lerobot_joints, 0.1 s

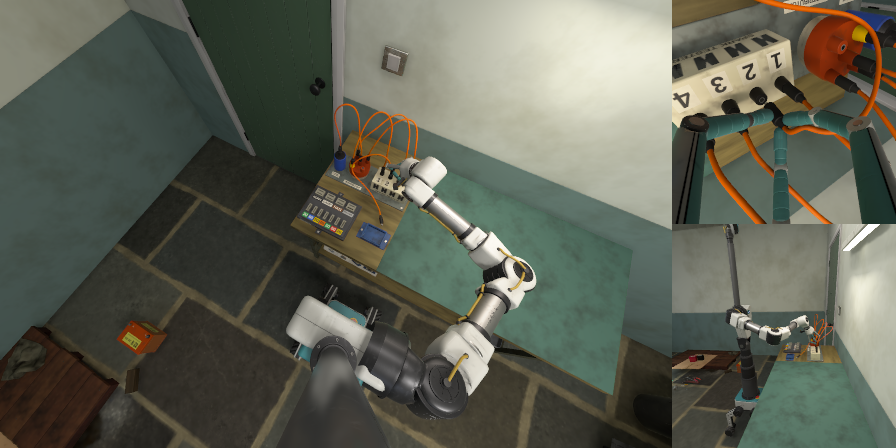R joints 73 25 -81 101 54 -62 33, 685 99 154, 43 43 -80, 56 57 61, 12, tips 0 -20 200, 8 0 196, -8 0 196. Torso joints 390. Base. Camera 43 21 1069, 32 17 -93, 47 -88 0
{"j1.pos": 72.7, "j2.pos": 25.1, "j3.pos": -81.1, "j4.pos": 101.3, "j5.pos": 53.8, "j6.pos": -62.0, "j7.pos": 33.4, "grip.pos": 7, "thumb_x.pos": 0.0, "thumb_y.pos": -20.3, "thumb_z.pos": 200.4, "index_x.pos": 8.4, "index_y.pos": 0.5, "index_z.pos": 196.0, "middle_x.pos": -8.4, "middle_y.pos": 0.1, "middle_z.pos": 195.9, "t1.pos": 389.8, "forward.pos": 0.0, "left.pos": 0.0, "turn_left.pos": 0.0}

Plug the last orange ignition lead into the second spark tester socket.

{"j1.pos": 72.4, "j2.pos": 25.2, "j3.pos": -81.4, "j4.pos": 101.5, "j5.pos": 52.6, "j6.pos": -61.8, "j7.pos": 33.7, "grip.pos": 7, "thumb_x.pos": 0.0, "thumb_y.pos": -18.7, "thumb_z.pos": 199.8, "index_x.pos": -8.5, "index_y.pos": -3.3, "index_z.pos": 189.7, "middle_x.pos": 8.6, "middle_y.pos": -2.8, "middle_z.pos": 189.6, "t1.pos": 389.8, "forward.pos": 0.0, "left.pos": 0.1, "turn_left.pos": 0.0}
